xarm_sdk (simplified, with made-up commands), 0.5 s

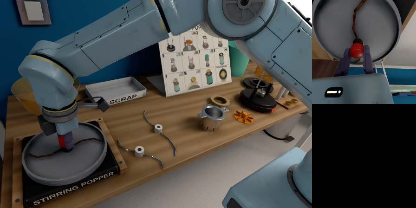R 440 523 81, 0 0 -100, -96 -26 0, 30. Camera 75 541 440, 67 -48 -57, -51 -85 11
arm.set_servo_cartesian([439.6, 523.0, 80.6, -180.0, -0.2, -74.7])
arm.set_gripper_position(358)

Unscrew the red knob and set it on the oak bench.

arm.set_servo_cartesian([449.2, 511.9, 80.7, -180.2, 0.3, -13.9])
arm.set_gripper_position(15)
